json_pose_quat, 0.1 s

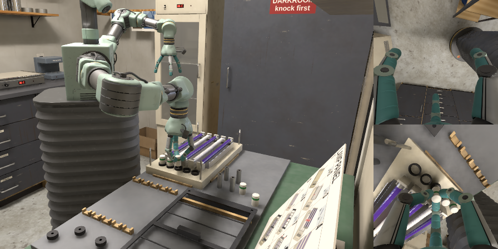R 330 -356 940, 0 0 -100, -90 43 0, 14, tips 0 -14 146, 13 8 145, -14 8 146. L 393 377 1141, 0 0 -100, 0 -100 0, 142, tips 0 82 147, 71 -41 147, -71 -41 147. Base. Camera 173 -1279 1359, 19 93 -30, 98 -19 2
{"right": {"position": [0.330, -0.356, 0.940], "rotation": [0.002, -0.535, 0.845, -0.001], "gripper": 0.014, "thumb": [0.000, -0.014, 0.146], "index": [0.013, 0.008, 0.145], "middle": [-0.014, 0.008, 0.146]}, "left": {"position": [0.393, 0.377, 1.141], "rotation": [0.000, 1.000, 0.000, -0.001], "gripper": 0.142, "thumb": [0.000, 0.082, 0.147], "index": [0.071, -0.041, 0.147], "middle": [-0.071, -0.041, 0.147]}, "base": [0.000, 0.000, 0.000]}

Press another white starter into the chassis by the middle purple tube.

{"right": {"position": [0.331, -0.356, 0.939], "rotation": [0.012, -0.535, 0.845, 0.006], "gripper": 0.013, "thumb": [0.000, 0.009, 0.131], "index": [-0.015, -0.008, 0.124], "middle": [0.015, -0.009, 0.123]}, "left": {"position": [0.394, 0.377, 1.141]}}
